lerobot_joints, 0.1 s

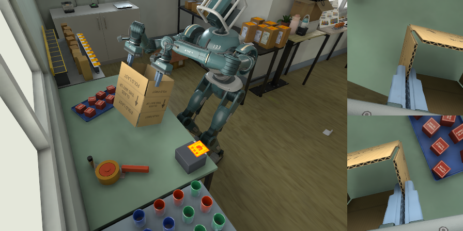R joints 80 25 -42 85 54 -115 -143, 579 -190 305, 39 0 -92, 2 -100 1, 3. L joints 110 20 -90 80 87 -89 -119, 568 71 305, 39 1 -92, 3 -100 0, 2. Torso joints 320. Base. Camera 1061 820 880, -47 -58 -66, -78 62 1
{"right_j1.pos": 80.4, "right_j2.pos": 25.3, "right_j3.pos": -42.3, "right_j4.pos": 84.6, "right_j5.pos": 54.2, "right_j6.pos": -115.1, "right_j7.pos": -142.7, "right_grip.pos": 2, "left_j1.pos": 110.3, "left_j2.pos": 20.3, "left_j3.pos": -90.2, "left_j4.pos": 80.2, "left_j5.pos": 87.3, "left_j6.pos": -89.2, "left_j7.pos": -118.8, "left_grip.pos": 2, "t1.pos": 320.4, "forward.pos": 0.0, "left.pos": 0.0, "turn_left.pos": 0.0}

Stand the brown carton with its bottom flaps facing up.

{"right_j1.pos": 85.8, "right_j2.pos": 24.6, "right_j3.pos": -49.0, "right_j4.pos": 75.0, "right_j5.pos": 62.4, "right_j6.pos": -115.0, "right_j7.pos": -142.8, "right_grip.pos": 0, "left_j1.pos": 108.8, "left_j2.pos": 16.5, "left_j3.pos": -89.5, "left_j4.pos": 70.0, "left_j5.pos": 92.4, "left_j6.pos": -92.7, "left_j7.pos": -125.4, "left_grip.pos": 0, "t1.pos": 320.7, "forward.pos": 0.0, "left.pos": 0.2, "turn_left.pos": 0.0}
